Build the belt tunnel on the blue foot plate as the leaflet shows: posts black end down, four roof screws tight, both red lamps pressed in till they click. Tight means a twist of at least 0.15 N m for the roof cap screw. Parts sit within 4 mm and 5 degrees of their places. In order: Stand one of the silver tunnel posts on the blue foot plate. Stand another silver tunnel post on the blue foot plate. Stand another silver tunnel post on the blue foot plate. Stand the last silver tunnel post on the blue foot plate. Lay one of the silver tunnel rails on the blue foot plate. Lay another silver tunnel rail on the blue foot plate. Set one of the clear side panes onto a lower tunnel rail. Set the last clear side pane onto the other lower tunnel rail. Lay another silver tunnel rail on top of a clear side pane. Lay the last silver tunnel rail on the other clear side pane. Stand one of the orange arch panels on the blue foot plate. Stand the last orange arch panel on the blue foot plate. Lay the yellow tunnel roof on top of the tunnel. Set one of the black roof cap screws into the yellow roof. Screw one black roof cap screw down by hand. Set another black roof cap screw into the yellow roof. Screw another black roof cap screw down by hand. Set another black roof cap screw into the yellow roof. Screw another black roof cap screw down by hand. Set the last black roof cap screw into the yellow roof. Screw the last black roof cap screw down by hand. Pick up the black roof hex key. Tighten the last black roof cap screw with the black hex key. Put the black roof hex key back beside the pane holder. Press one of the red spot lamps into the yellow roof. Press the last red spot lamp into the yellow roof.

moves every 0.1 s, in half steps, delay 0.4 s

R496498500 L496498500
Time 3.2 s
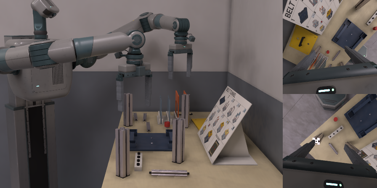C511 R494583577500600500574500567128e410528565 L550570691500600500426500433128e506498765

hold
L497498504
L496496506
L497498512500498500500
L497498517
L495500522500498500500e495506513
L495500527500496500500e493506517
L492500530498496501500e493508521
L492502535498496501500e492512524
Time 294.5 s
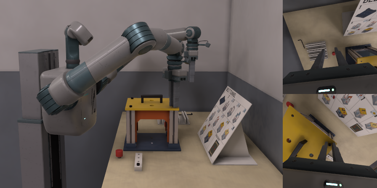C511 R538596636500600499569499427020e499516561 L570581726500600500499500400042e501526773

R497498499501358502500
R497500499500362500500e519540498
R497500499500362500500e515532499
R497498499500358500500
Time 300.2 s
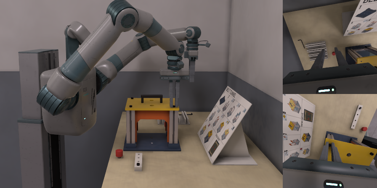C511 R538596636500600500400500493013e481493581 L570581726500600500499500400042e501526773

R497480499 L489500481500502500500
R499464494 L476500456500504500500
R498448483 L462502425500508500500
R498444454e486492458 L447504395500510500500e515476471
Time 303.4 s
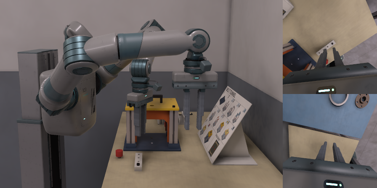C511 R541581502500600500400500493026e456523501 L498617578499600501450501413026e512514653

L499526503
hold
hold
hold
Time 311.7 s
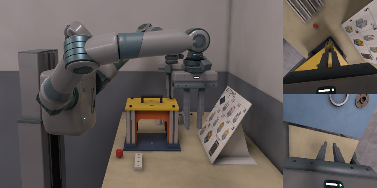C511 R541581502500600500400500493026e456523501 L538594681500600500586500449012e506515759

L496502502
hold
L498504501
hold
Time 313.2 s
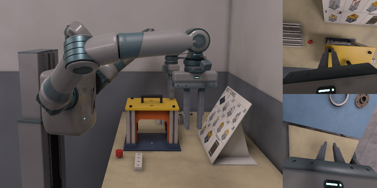C511 R541581502500600500400500493026e456523501 L538595681500600500498500400012e510523761

L497504499498654501500e519534502
L497504499498654501500
L497504499498654501500
L497504499500654500500e520536499
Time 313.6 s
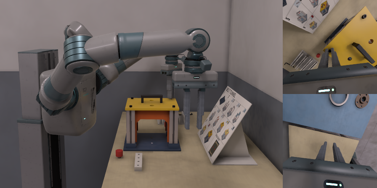C511 R541581502500600500400500493026e456523501 L538595681500600500429500429012e513528762

L497504499500654500500
L497504499500654500500e517532498
L497504499498654501500
L497504499498654501500e514532498
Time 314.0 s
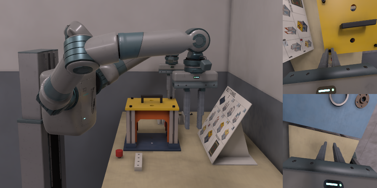C511 R541581502500600500400500493026e456523501 L538595681500600500400500509012e516534762

L497504499498654501500
L497504499500654500500
L497504499500654500500e516532497
L497504499498654501500
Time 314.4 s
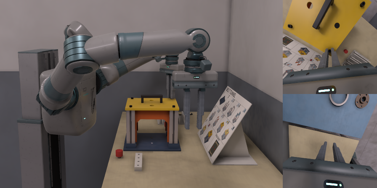C511 R541581502500600500400500493026e456523501 L538595681500600500452500588012e519540762

L497504499499654503500e513528496
L497504499499646503500
L497504499500606500500
L498504501500560500500
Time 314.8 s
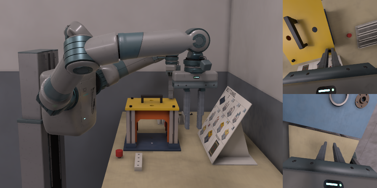C511 R541581502500600500400500493026e456524501 L538595681500600500526499597012e521543762

hold
hold
hold
hold
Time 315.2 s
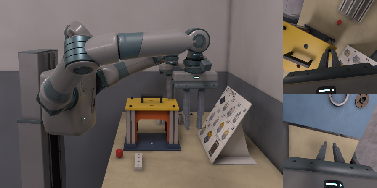C511 R541581502500600500400500493026e456524501 L538595681500600500585500552012e523548761

L498498501
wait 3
L498502501500454500510
L498504501500406500508
L497504499500368500500e490476503
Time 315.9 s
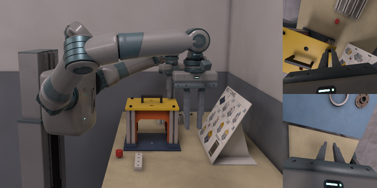C511 R541581502500600500400500493026e456524501 L538595681500600500587500549012e523548761

L498500501500352500500
L498498501500348500500
L496498502500346500500e487472502
L498498501500346500500
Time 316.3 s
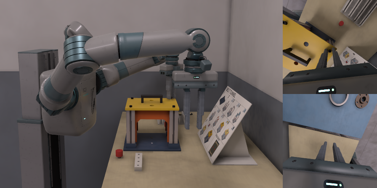C511 R541581502500600500400500493026e456524501 L538596681500600500561500579020e522547762

L498498501502344499500
L498498501502344499500e488470499
L498498501502344499500
L498498501502346499500
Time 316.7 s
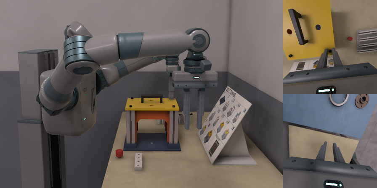C511 R541581502500600500400500493026e456524501 L538596681499600500478500598020e520542762

L498498501499346498500e486468498
L498498501500346500500
L496498502500344500500
L496498502500344500500e484466494
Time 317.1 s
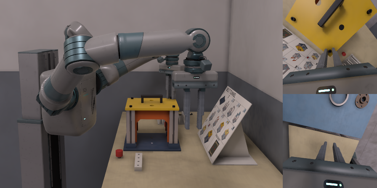C511 R541581502500600500400500493026e456524501 L538595681500600500410499545020e517537762

L498498501500344500500
L498498501500346500500
L498496501500346500500e485464492
L498498501502346499500
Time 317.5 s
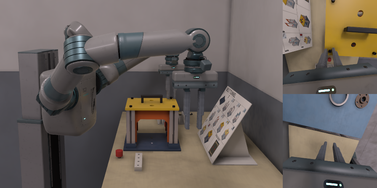C511 R541581502500600500400500493026e456524501 L538596681499600500409500459020e515532762

L498498501502344499500e481458489
L498498501500344500500
L498498501500344500500e479458488
L498498501500346500500
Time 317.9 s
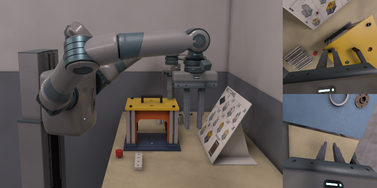C511 R541581502500600500400500493026e456523501 L538595681500600500474500403020e512526761

L498498501500346500500
L498498501500346500500e475454481
L499498503502350499500
L498496501501388497500
